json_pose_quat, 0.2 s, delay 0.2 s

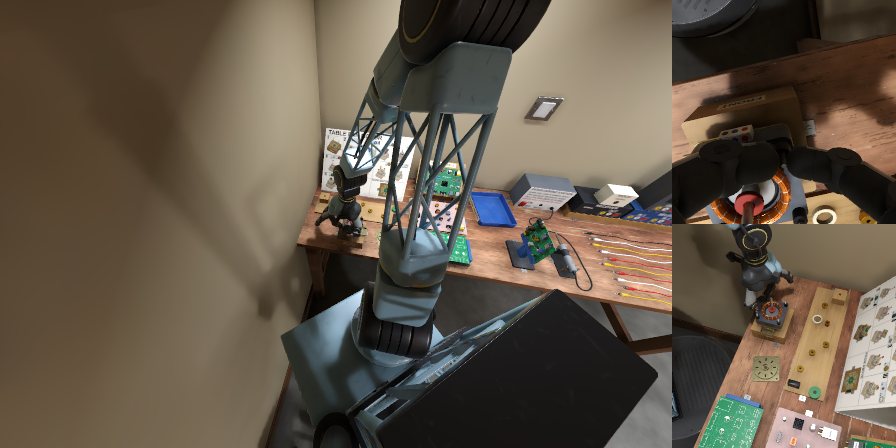R 462 -118 103, 5 4 -100, 83 55 6, 4, tips 0 -15 158, 30 101 173, 0 12 160, -30 100 174. Base. Camera 5 167 835, 53 -29 -80, -49 -87 0
{"arm": {"position": [0.462, -0.118, 0.103], "rotation": [0.011, 0.471, 0.882, 0.028], "gripper": 0.004, "thumb": [0.000, -0.015, 0.158], "index": [0.030, 0.101, 0.173], "middle": [0.000, 0.012, 0.160], "ring": [-0.030, 0.100, 0.174]}, "base": [0.000, 0.000, 0.000]}

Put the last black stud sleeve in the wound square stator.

{"arm": {"position": [0.461, -0.118, 0.101], "rotation": [0.012, 0.471, 0.882, 0.028], "gripper": 0.000, "thumb": [0.000, -0.012, 0.156], "index": [0.030, 0.101, 0.174], "middle": [0.000, 0.007, 0.157]}}
